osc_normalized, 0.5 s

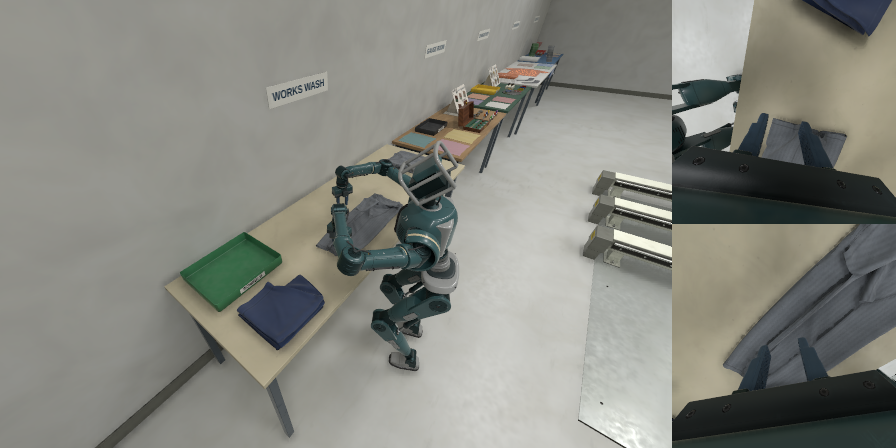R 496 -186 180, 1 -3 -100, -73 -69 1, 39. L 402 159 180, -1 1 -100, 96 -27 -1, 43. Base. Camera 92 1102 1110, 26 -74 -62, -95 -31 -2

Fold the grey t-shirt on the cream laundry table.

[0.103, 0.272, -0.047, 0.028, 0.018, 0.176, 0.19, -0.021, -0.106, -0.044, -0.005, -0.006, 0.517, 0.21, 0.000, 0.000, 0.000]
